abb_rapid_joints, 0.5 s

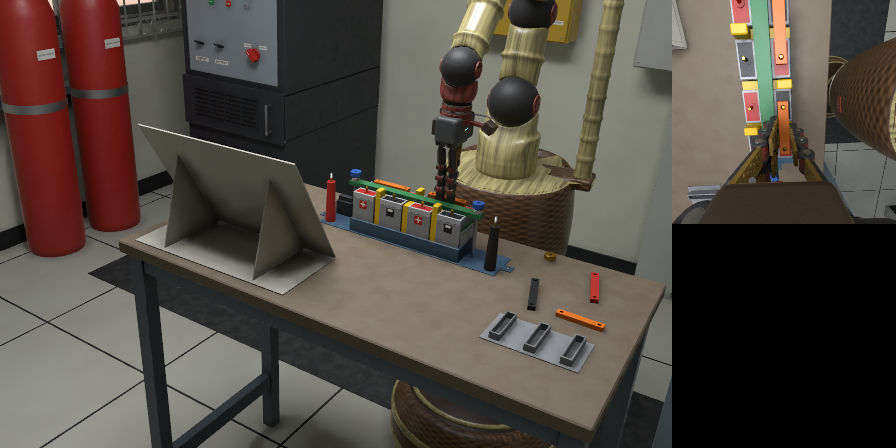R joints 4 -15 33 117 -1 45 92, 411 -32 132, -2 -1 -100, -99 11 1, 15. Torso joints 186. Base. Camera 1799 413 713, -80 -42 -42, -47 88 2
MoveAbsJ [4.5,-15.2,32.5,117.4,-0.6,45.5,92.1], vmax, fine, tool0;
g_MoveTo 14.8;
Set_torso [186.0];
Set_base [0.0,0.0,0.0];

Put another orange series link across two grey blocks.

MoveAbsJ [4.3,-15.6,32.7,118.0,-0.9,44.8,92.6], vmax, fine, tool0;
g_MoveTo 0.0;
Set_base [0.2,0.1,0.0];
